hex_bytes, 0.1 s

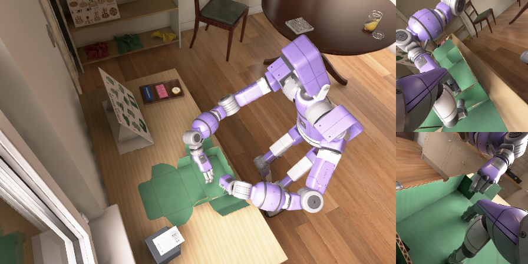R 75 1359 757, -1 100 -1, 57 0 -82, 84, tips 15 -2 124, 21 96 126, 5 98 125, -12 97 121. L 180 1333 650, -5 100 -1, 43 1 -90, 0, tips 17 -37 106, 19 -51 108, 6 -45 63, -10 -42 56. Base. Camera 1377, 2 80 60, 100 -3 0

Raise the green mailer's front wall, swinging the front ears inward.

8008008008008008002548008008008008008007FF7F47FA80080080080080081D800800800FFF800800800800800800800800800800800800800800800
